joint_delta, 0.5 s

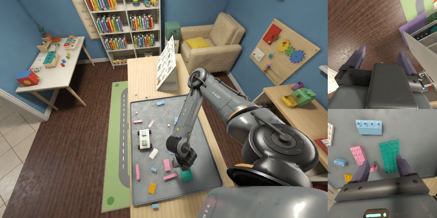R joints 71 43 -125 136 -63 -44 42, 181 -201 71, 0 0 -100, -71 -70 0, 74. L joints -12 109 -51 105 -25 5 101, 206 611 97, 0 0 -100, 0 -100 0, 94. Torso joints 563. Base. Head -55 58. Camera 200 -57 832, 31 -44 -85, -82 -58 0

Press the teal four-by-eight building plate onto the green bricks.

R420518500498526423460500 B500500500
